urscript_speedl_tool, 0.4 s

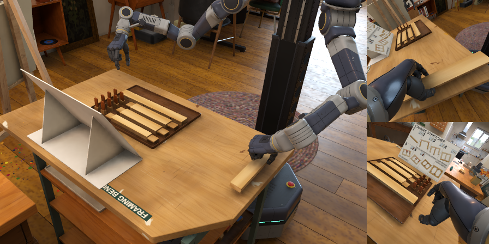R -252 656 1404, 16 95 -26, -44 -17 -88, 40, tips 15 9 124, 15 84 125, 6 44 74, -10 40 66, -22 39 60. L 293 734 871, 15 97 21, 78 1 -62, 20, tips 15 -22 124, 15 -70 125, 6 -45 63, -10 -43 56, -22 -42 51. Base. Camera 778, 2 56 83, 100 -3 0

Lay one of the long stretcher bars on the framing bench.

speedl(in_tool([0.000, 0.000, 0.000, 0.00, 0.00, 0.00]), a=5) # right
rq_move(149) # right
set_thumb([0.000, 0.000, 0.000]) # right
set_index([0.000, 0.000, 0.000]) # right
set_middle([0.000, 0.000, 0.000]) # right
set_ring([0.000, 0.000, 0.000]) # right
set_little([0.000, 0.000, 0.000]) # right
speedl(in_tool([-0.015, 0.003, 0.061, 0.00, 0.00, 0.00]), a=5) # left
rq_move(241) # left
set_thumb([0.000, 0.000, 0.000]) # left
set_index([0.000, 0.000, 0.000]) # left
set_middle([0.000, 0.000, 0.000]) # left
set_ring([0.000, 0.000, 0.000]) # left
set_little([0.000, 0.000, 0.000]) # left
set_base([0.000, 0.000, 0.000])
